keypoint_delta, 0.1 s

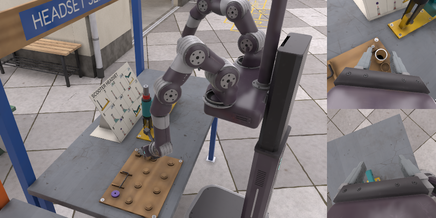R 166 797 1671, 26 84 47, 87 0 -49, 94. L -91 952 1078, -36 64 68, 88 0 47, 52. Base. Camera 1008, -1 55 83, 100 1 0

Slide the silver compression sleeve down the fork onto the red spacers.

R500500500500500500500500500 L500508501492502494508502502 B500500500
